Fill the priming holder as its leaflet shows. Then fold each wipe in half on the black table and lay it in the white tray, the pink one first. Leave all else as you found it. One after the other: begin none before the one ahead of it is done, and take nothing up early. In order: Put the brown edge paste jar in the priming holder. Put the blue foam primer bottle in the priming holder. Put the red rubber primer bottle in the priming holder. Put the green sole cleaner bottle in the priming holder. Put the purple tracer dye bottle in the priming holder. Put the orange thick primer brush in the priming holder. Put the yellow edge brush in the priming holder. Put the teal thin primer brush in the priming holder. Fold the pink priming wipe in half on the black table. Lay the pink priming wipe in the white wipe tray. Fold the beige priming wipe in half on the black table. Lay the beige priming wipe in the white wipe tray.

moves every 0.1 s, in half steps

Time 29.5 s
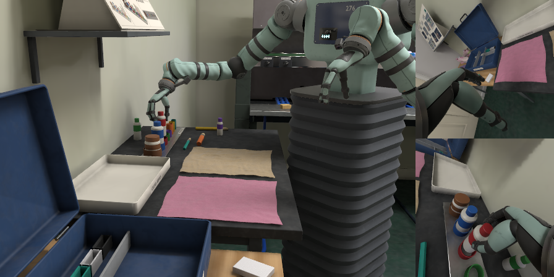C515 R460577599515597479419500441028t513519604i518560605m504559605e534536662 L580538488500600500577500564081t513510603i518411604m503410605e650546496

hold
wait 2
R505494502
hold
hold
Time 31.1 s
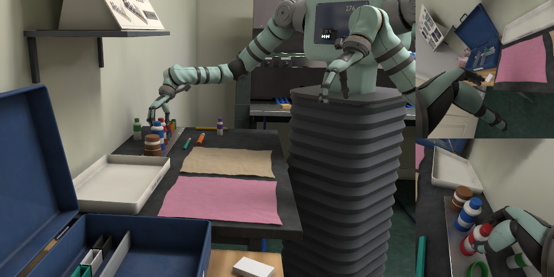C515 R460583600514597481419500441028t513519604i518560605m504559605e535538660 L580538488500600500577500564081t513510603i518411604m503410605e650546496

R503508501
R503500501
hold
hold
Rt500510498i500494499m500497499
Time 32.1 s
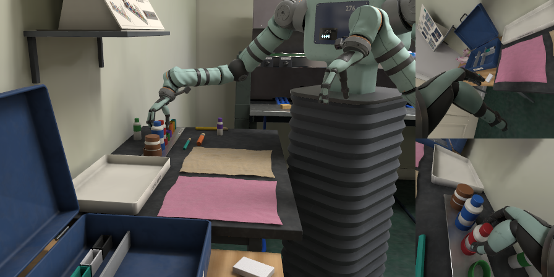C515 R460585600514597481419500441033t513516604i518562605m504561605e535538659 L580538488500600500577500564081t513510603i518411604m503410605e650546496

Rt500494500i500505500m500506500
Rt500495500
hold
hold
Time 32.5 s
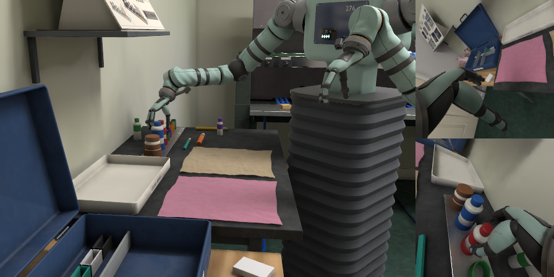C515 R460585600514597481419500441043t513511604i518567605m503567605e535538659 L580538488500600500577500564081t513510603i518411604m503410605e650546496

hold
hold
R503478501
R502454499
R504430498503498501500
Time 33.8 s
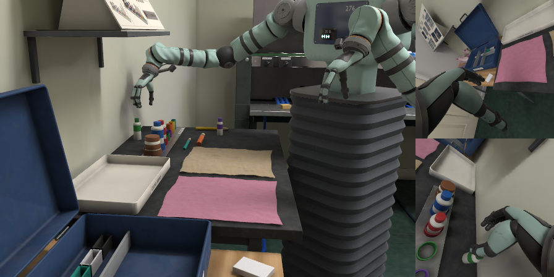C515 R442567615504600498437501422043t513511604i518567605m503567605e522524660 L580538488500600500577500564081t513510603i518411604m503410605e650546496

R452544548506490513500
R468540534
R479530521
R492514511501500502500
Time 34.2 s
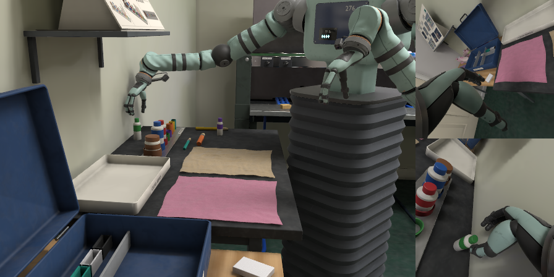C515 R435575622501600500440500420043t513511604i518567605m503567605e518523652 L580538488500600500577500564081t513510603i518411604m503410605e650546496

hold
hold
R502514499t500504500i500497500m500497500
R498530501i500498500m500499500
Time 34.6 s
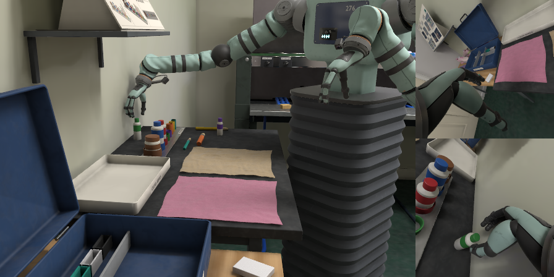C515 R434578622500600500440500420040t513512604i518566605m504566605e518523651 L581538488500600500577500564081t513510603i518411604m503410605e650546496

R497538499t500510499i500494499m500497499
R499540498501500502500t500502500i500498500m500499500
R502536499t500507499i500495500m500497500
R503526501t499497500i500501500m500499500
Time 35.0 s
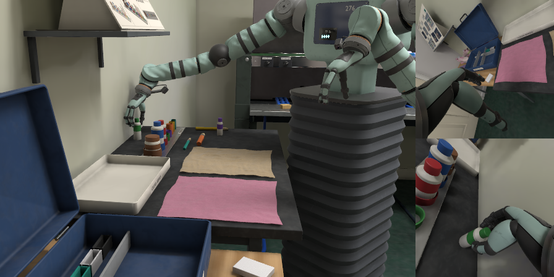C515 R434587622500600500440500420031t513519604i518561605m504564605e516522645 L580538488500600500577500564081t513510603i518411604m503410605e650546496

R504512500
hold
hold
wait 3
R502494499
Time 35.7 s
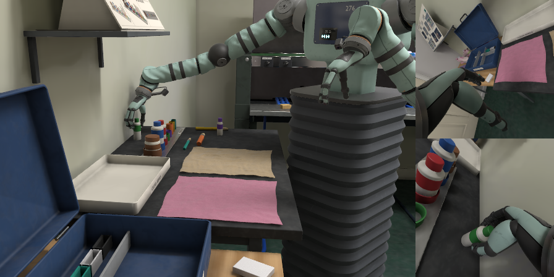C515 R434588622500600500440500420036t512515604i518563605m504564605e515522643 L580538488500600500577500564081t513510603i518411604m503410605e650546496

hold
hold
hold
Rt500505500i500495500m500495500
Ri500491500m500491500
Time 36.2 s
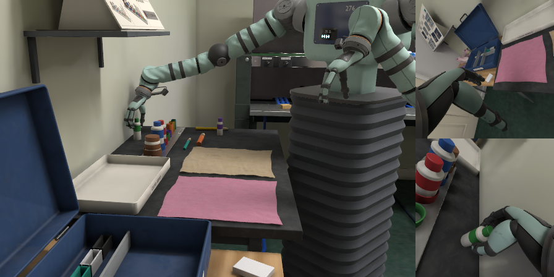C515 R434588622500600500440500420031t512517604i518561605m504561605e515521643 L580538488500600500577500564081t513510603i518411604m503410605e650546496

Ri500496500m500496500
Rt500504500i500496500m500496500
Rt500502500i500499500m500501500
Rt501509498i499494498m500498499
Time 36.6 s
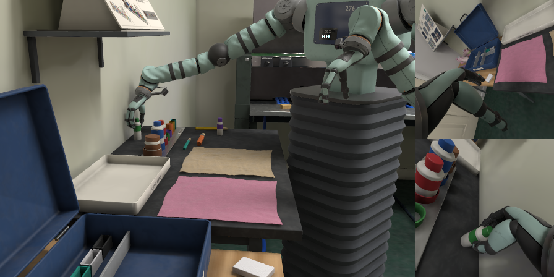C515 R434588622500600500440500420025t512519604i518558605m504557605e515521643 L580538488500600500577500564081t513510603i518411604m503410605e650546496

Rt502516496i499489497m500496499
Rt502517496i499488497m500495499
Rt502517496i500487497m500495499
Rt502517495i500486496
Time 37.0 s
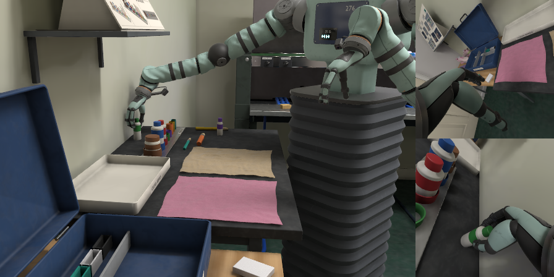C515 R434588622500600500440500420021t513522604i518557605m503555604e515521643 L580538488500600500577500564081t513510603i518411604m503410605e650546496

Rm500495499
hold
hold
R508478498500502500500
R516460497500506500500
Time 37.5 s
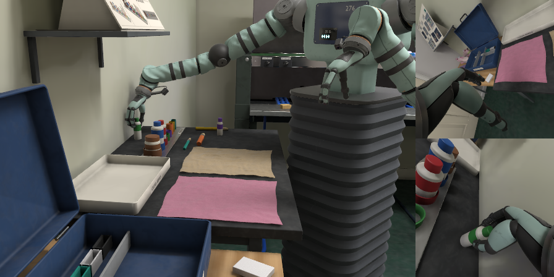C515 R434586622500600500439500421021t513522604i519557605m503555605e516523645 L580538488500600500577500564081t513510603i518411604m503410605e650546496

R536448491500516500500
R556444486500524500500
R569454482498528501500
R576468478498530501500
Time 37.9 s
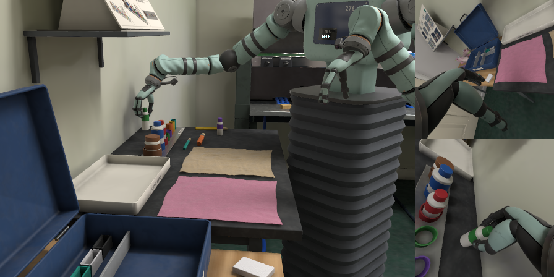C515 R442577620499600501429500429021t513522604i519557605m503555605e528529663 L580538488500600500577500564081t513510603i518411604m503410605e650546496

R577486476498530501500
R574502477498528501500
R556510483497520499500
R538512490499510498500
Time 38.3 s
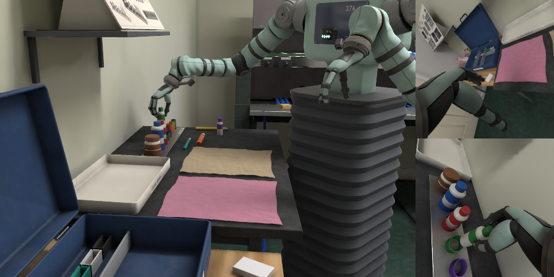C515 R459576614498600500415499447021t513522604i519557605m503555605e538534670 L581538488500600500577500564081t513510603i518411604m503410605e650546496

R521508497500504500500
hold
hold
hold
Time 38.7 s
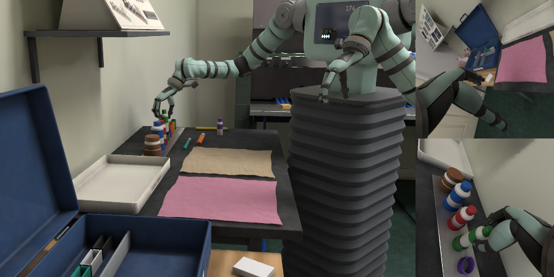C515 R462578614499600500414499449021t513522604i519557605m503555605e540535671 L580538488500600500577500564081t513510603i518411604m503410605e650546496

R502502499
R503508501
R503512501503500501500
R503514501
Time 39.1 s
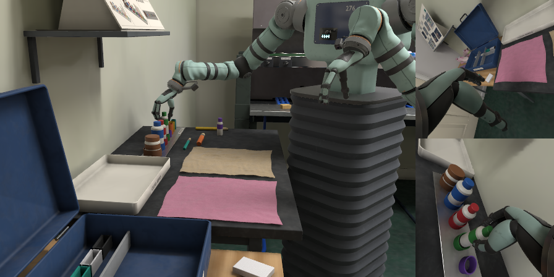C515 R461580614498600501414499449021t513522604i519557605m503555605e541536670 L580538488500600500577500564081t513510603i518411604m503410605e650546496

R503518501
R503520501
R503518501
R502512499
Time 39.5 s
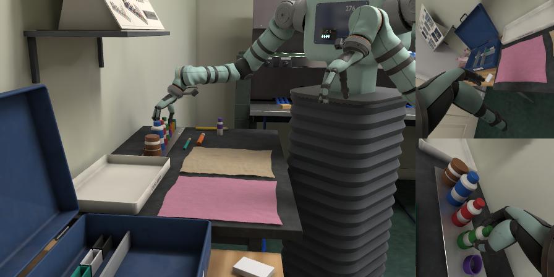C515 R461585614498600501414499449021t513522604i519557605m503555605e541538669 L580538488500600500577500564081t513510603i518411604m503410605e650546496

R504504498
Rm501495498
R503496501
hold
hold
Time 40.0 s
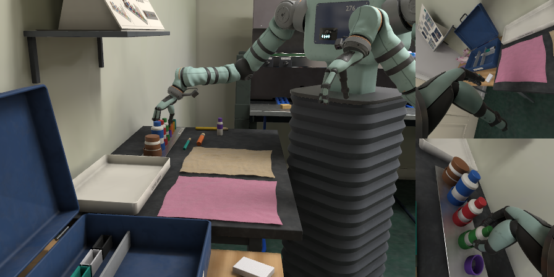C515 R462586614498600501414499449021t513521604i519557605m504555605e542538668 L580538488500600500577500564081t513510603i518411604m503410605e650546496

hold
Rt501509498i499493498m500497499
Rt500501500i500500501m500499500
Rt500499500i500501500m500501500
Rt500499500i500502500m500502500
R503498501t500498500i500502500m500503500
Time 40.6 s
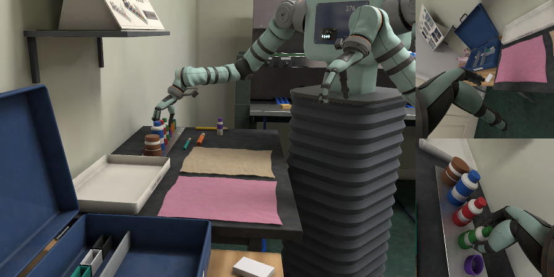C515 R462586614498600501414499449026t512519604i519559606m504556605e541538668 L580538488500600500577500564081t513510603i518411604m503410605e650546496

Rt500498500i500503500m500503500
Rt500495500i500505500m500507500
Rt500496500
Ri499503500
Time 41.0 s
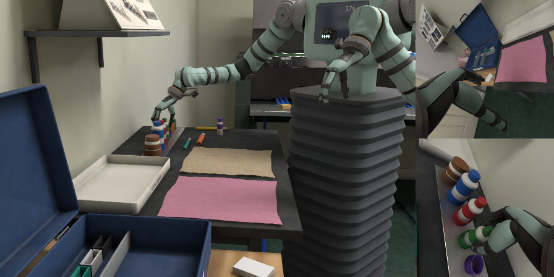C515 R462586614498600501414499449034t512515604i519563606m504562605e542538668 L580538488500600500577500564081t513510603i518411604m503410605e650546496

hold
hold
hold
R502474499t500498500i500502500m500503500
R504452500
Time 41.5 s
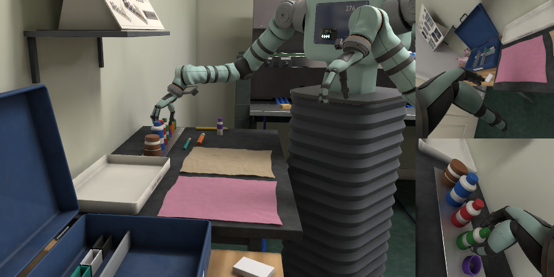C515 R461583614498600501414499449038t512514604i518565606m504565605e541537669 L580538488500600500577500564081t513510603i518411604m503410605e650546496

R513434505499496498500
R528424511500490496500
R553442523499482494500e518470551
R579468535499476494500e541474560
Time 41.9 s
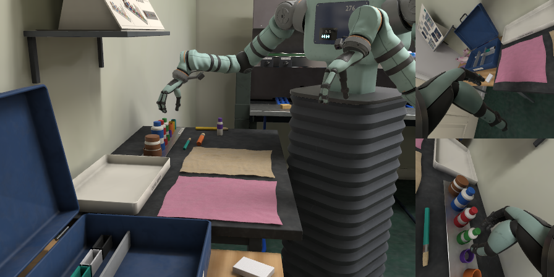C515 R468571617501600501418501443040t512513604i518566606m504567605e542531677 L580538488500600500577500564081t513510603i518411604m503410605e650546496

R589488541499472494500e553474563
R591500540499468494500e559476558
R590508543500466496500e566478552
R590512543499466498500e572480547
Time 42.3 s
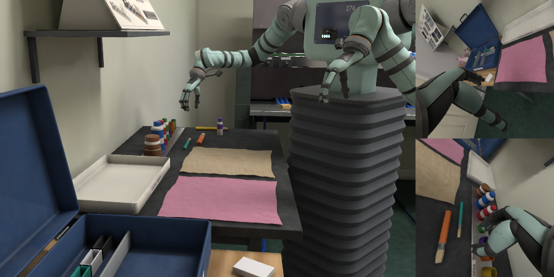C515 R490571627503600501436503423040t512513604i518566606m504567605e556526690 L581538488500600500577500564081t513510603i518411604m503410605e650546496

R590516543498468501500e580484541
R590518543496472502500e586486534
R585520541497476504500e587488527
R577520538498482505500e582490518
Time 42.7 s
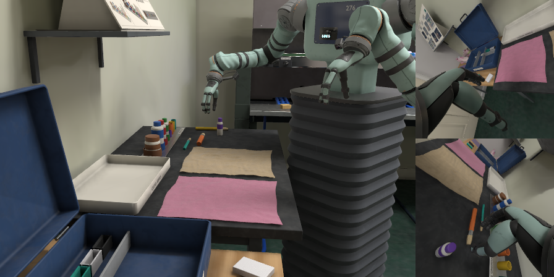C515 R508576636500600500453500412040t512513604i518566606m504567605e574523698 L581538488500600500577500564081t513510603i518411604m503410605e650546496

R561518530499490503500e565492510
R541514520e543494506
R520506508e521498501
R505500502
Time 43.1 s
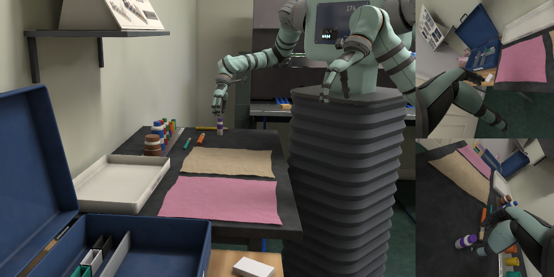C515 R516578640499600499455499411040t512513604i518566606m504567605e585522699 L581538488500600500577500564081t513510603i518411604m503410605e650546496

hold
hold
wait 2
R502498499
R499500498
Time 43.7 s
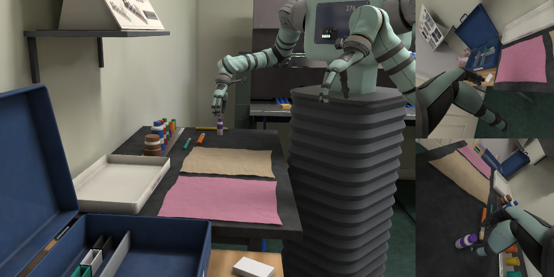C515 R516578640500600499455499411040t512513604i518566606m504567605e585522699 L581538488500600500577500564081t513510603i518411604m503410605e650546496

hold
hold
hold
R502512499t501505500i500495500m500495500
R503528501502500499500
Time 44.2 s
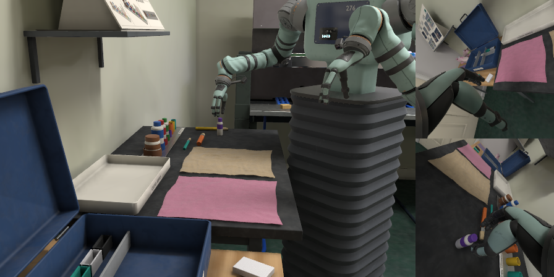C515 R515580640500600499455499411039t512514604i518565606m504566605e585523698 L581538488500600500577500564081t513510603i518411604m503410605e650546496

R502536499m500495500
R502540499t500504499i500496499m500499499
R500536500t500501500i500499500m499499500
R502528499
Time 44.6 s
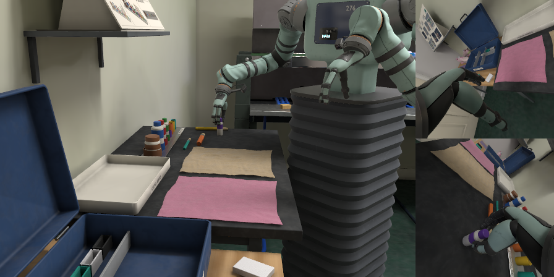C515 R515588640500600500455500411029t513519604i518560605m504561605e585527696 L581538488500600500577500564081t513510603i518411604m503410605e650546496

R502512499i500501500
hold
hold
Rt500502500i500497500m500497500
Rt500505500i500495500m500495500
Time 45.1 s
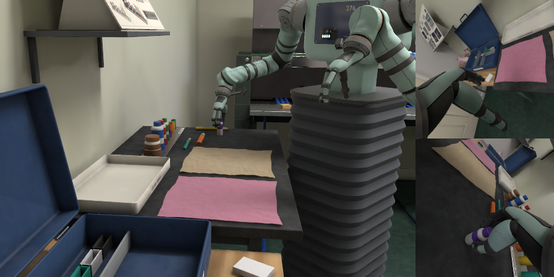C515 R516591640500600500455500411028t513519604i518559605m503560605e585528695 L581538488500600500577500564081t513510603i518411604m503410605e650546496

hold
Rt500504500i500495500m500495500
Rt500504500i500495500m500495500
Rt500499500i500497500m500498500
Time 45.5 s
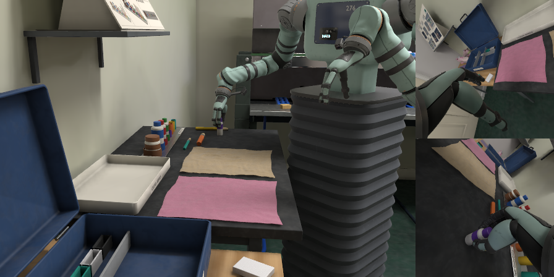C515 R516591640500600500455500411019t513522605i518554606m503554605e585528695 L581538488500600500577500564081t513510603i518411604m503410605e650546496

Rt500506498i500497498
Rt501513496i499493497m501498498
Rt502517495i499491497m501497498
Ri499490497
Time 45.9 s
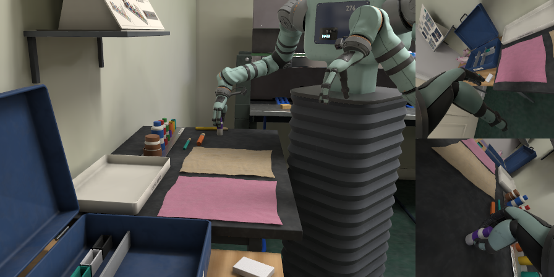C515 R516591640500600500455500411016t513525604i517555605m504554604e585528695 L581538488500600500577500564081t513510603i518411604m503410605e650546496

Rt502515496i500489497m500496499
hold
Ri500488496
R500494500m500495498
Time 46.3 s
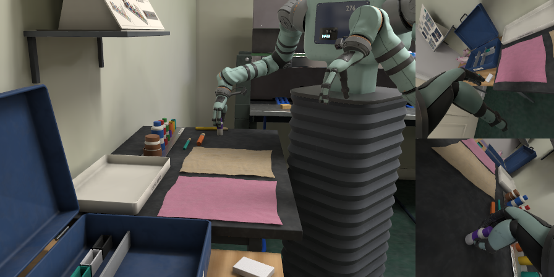C515 R516591640500600500455500411016t513525604i519554605m503554605e585528695 L581538488500600500577500564081t513510603i518411604m503410605e650546496

R496480497500504500500
R488462495500510500500
R463454487500516500500e475502499
R436456478500524500500
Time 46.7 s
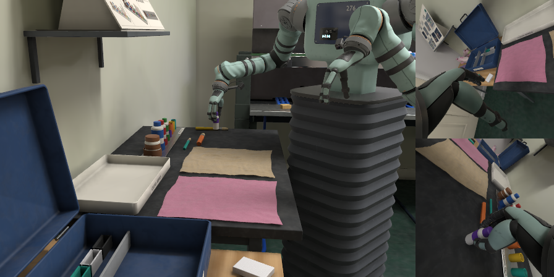C515 R509583638500600500447500415016t513525604i519554605m503553604e583528696 L581538488500600500577500564081t513510603i518411604m503410605e650546496

R422466473498530501500
R417476476498532501500
R417484476501532502500t502517494
R418490478501534502500e446534458
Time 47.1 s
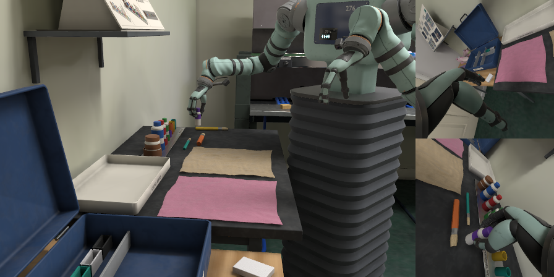C515 R493579633500600500430500429016t513525604i519554605m503553604e569532691 L581538488500600500577500564081t513510603i518411604m503410605e650546496

R418494478499534503500e447534450
R416496479501532502500i498488496e441530449
R414500480501530502500
R419504480501526502500
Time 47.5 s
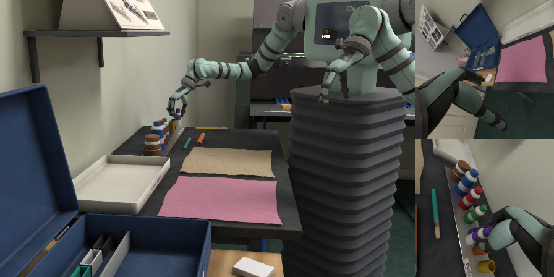C515 R472579628500600499413499450016t513525604i517554605m503553604e556538679 L581538488500600500577500564081t513510603i518411604m503410605e650546496

R437506484501518502500
R457506490501510502500
R481502494
R497498499499502503500
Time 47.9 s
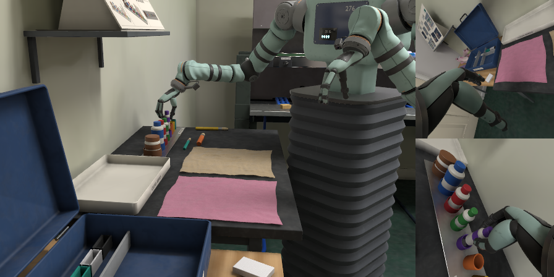C515 R463581626499600500410499456016t513525604i517554605m503553604e548540672 L580538488500600500577500564081t513510603i518411604m503410605e650546496

hold
hold
hold
hold
R504502498
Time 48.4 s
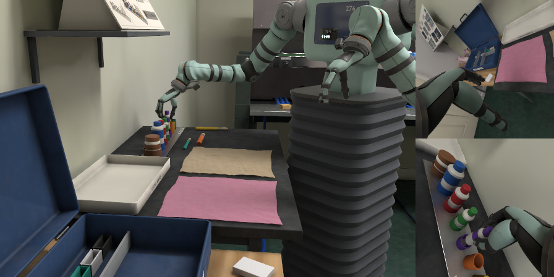C515 R463581626499600499410498457016t513525604i517554605m503553604e549540672 L580538488500600500577500564081t513510603i518411604m503410605e650546496

R504508500501500497500
R504512500
R504512498
R502518499
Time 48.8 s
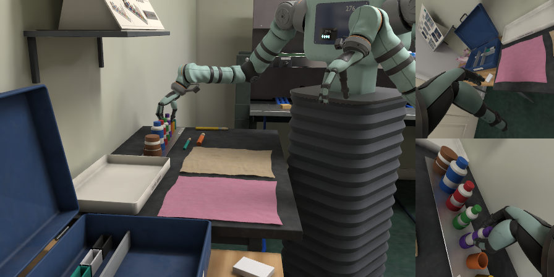C515 R464584626500600500410500457016t513525604i517554605m503553604e549541671 L580538488500600500577500564081t513510603i518411604m503410605e650546496

R503522501
R503518501
R503512501
R502504499
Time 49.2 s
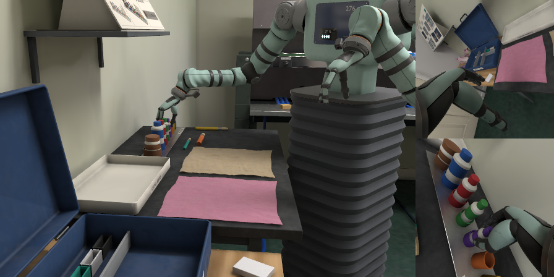C515 R464589626500600500410500457016t513525604i517554605m503553604e549542670 L580538488500600500577500564081t513510603i518411604m503410605e650546496

hold
hold
Rt501512496i500490497m500497499
R503498501t500504499i500497499m500499500
Rt500499500i500501500m500501500
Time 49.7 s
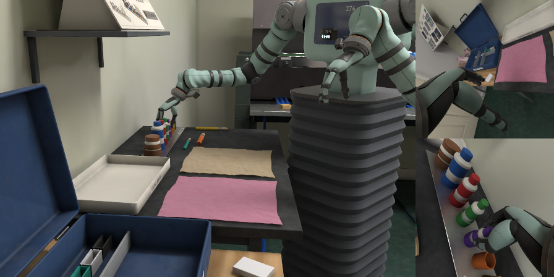C515 R464589626500600500410500457016t513524604i517554605m503553605e549542670 L581538488500600500577500564081t513510603i518411604m503410605e650546496

Rt500499500i500502500
Rt500499500i500502500m500502500
Rt500498500i500502500m500503500
Rt500495500i500505500m500506500
Rt500495500
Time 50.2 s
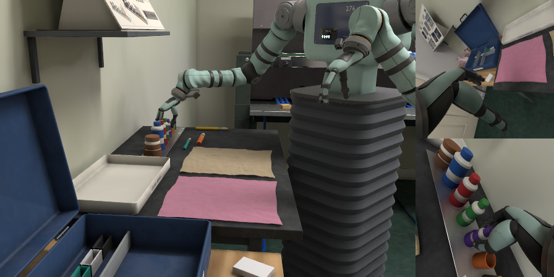C515 R464590626500600500410500457024t513521604i517558605m503557605e549542670 L580538488500600500577500564081t513510603i518411604m503410605e650546496

Ri500503500
hold
hold
hold
R502474499498502501500t500502500i500498500m501498500
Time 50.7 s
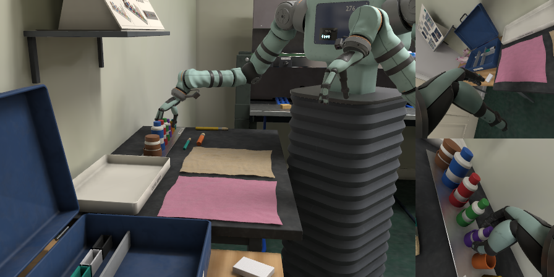C515 R464589626500600499410500457030t512518604i518561605m503561605e549542670 L580538488500600500577500564081t513510603i518411604m503410605e650546496

R502448499498504501500t500503500m501500500
R503424501499512503500t501509499i500495499m500498500
R507408501500520504500t500500501i501500500m500501500e499494507
R524416499501526506500t500506499i500496499m500498500
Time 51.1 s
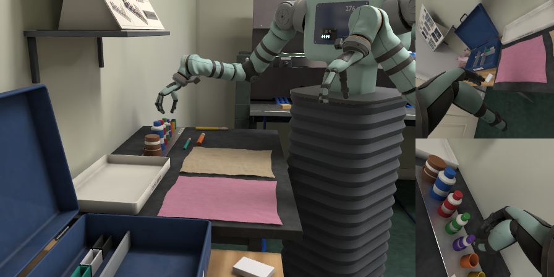C515 R464572626497600499405497468024t513522604i518558605m503560605e549540672 L580538488500600500577500564081t513510603i518411604m503410605e650546496

R546440498501530506500t500497501i500501501m500499501
R568484493499530507500
R585526492499532507500
R590548492498532505500
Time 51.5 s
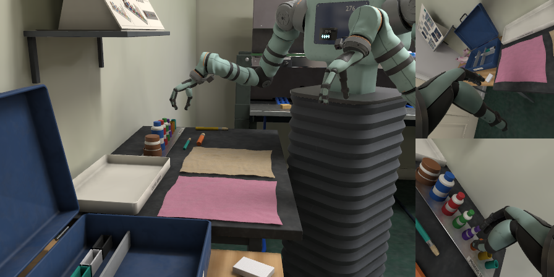C515 R480572625491600500401491491025t513521605i518559606m503558606e561546671 L580538488500600500577500564081t513510603i518411604m503410605e650546496

R586558489498530505500
R577562489500526504500
R566564490500522504500
R546556493
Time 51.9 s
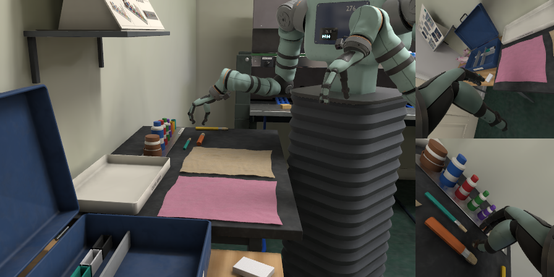C515 R494585623488599501401488509025t513520605i518559606m503558606e582553665 L581538488500600500577500564081t513510603i518411604m503410605e650546496

R525540497500504500500
R511520499500502500500
hold
R501498502
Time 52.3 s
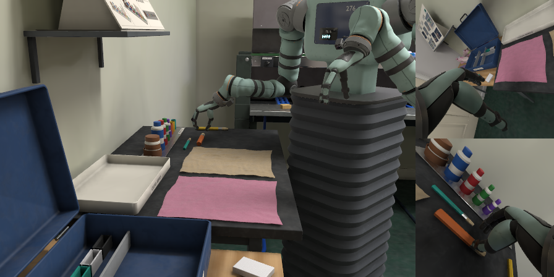C515 R497590623488599501401488511025t513520605i518559606m503558606e586554664 L581538488500600500577500564081t513510603i518411604m503410605e650546496

hold
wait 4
R499498503
hold
hold
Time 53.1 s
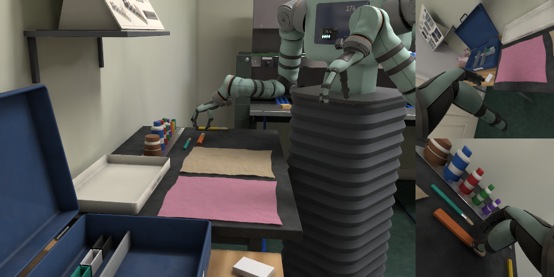C515 R497590623488599501401488511025t513520605i518559606m503558606e586553664 L581538488500600500577500564081t513510603i518411604m503410605e650546496

R502496499
R502506499
R502524499
R502534499e496498502
